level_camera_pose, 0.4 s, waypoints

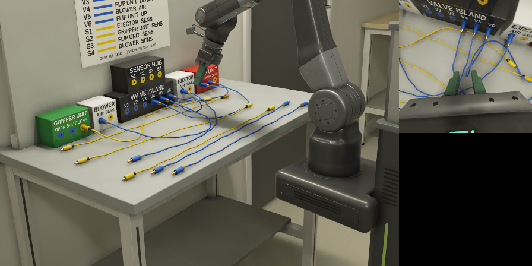R -21 465 1777, -38 92 13, 30 -1 95, 26. Base. Camera 589, -1 35 94, 100 4 0
R495616694462592513530499595026 B500500500

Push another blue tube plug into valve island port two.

R482617660460592497492500600026
